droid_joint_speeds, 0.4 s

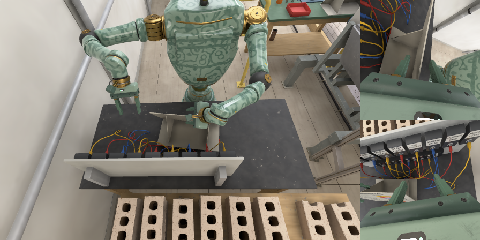R joints 105 77 -88 123 105 -91 71, 470 -341 342, 50 5 -87, 7 -100 -1, 70. L joints 74 4 -62 65 136 -110 4, 455 -83 257, -43 -54 -73, -89 11 44, 50. Torso joints 377. Base. Camera 893 -74 969, -51 -6 -86, 0 100 -7

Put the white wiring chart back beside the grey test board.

[0.00, 0.00, 0.00, 0.00, 0.00, 0.00, 0.00, 0.37, 0.00, 0.01, 0.00, 0.00, 0.01, 0.00, 0.00, 1.00, 0.000, 0.000, 0.000, 0.000]
